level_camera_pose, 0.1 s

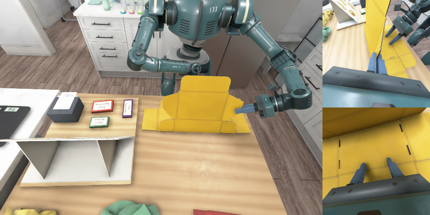R 176 642 527, -1 74 -67, -100 0 2, 59. L 341 512 411, -83 54 17, 38 30 88, 3. Base. Camera 660, 1 77 64, 100 -2 0
R544660382499574433400500502059 L585628353417554517538530588003 B500500500

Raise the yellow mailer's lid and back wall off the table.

R544663382498576435400499503060 L585628346406532513517508598005
